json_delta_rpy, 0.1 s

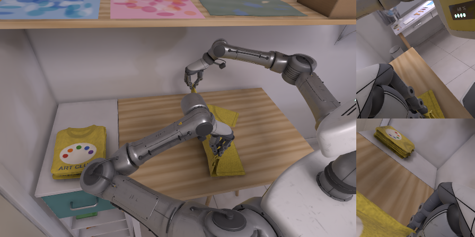R 759 -157 929, 3 0 -100, 37 93 2, 0, tips 16 38 134, 23 55 136, 5 53 136, -11 51 132. L 362 -8 931, -7 0 -100, 37 93 -2, 0, tips 17 -40 134, 27 -52 135, 9 -52 136, -11 -51 132. Base. Camera 54 412 1557, 59 -42 -69, -52 -85 7

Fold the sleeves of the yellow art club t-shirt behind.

{"right": {"position": {"x": 2.6, "y": 7.5, "z": -6.1}}, "left": {"position": {"x": 3.2, "y": 5.9, "z": -6.6}}}
